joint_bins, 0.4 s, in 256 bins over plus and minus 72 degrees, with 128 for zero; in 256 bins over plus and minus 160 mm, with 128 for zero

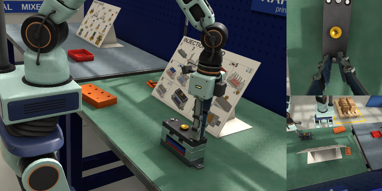R joints 39 32 -8 107 6 41 -160, 364 -338 109, 0 0 -100, 94 33 0, 18. Torso joints 432. Base. Camera -236 -913 548, 52 76 -39, 84 -54 8

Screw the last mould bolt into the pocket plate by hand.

121 129 119 128 135 129 161 16 128 128 128 128
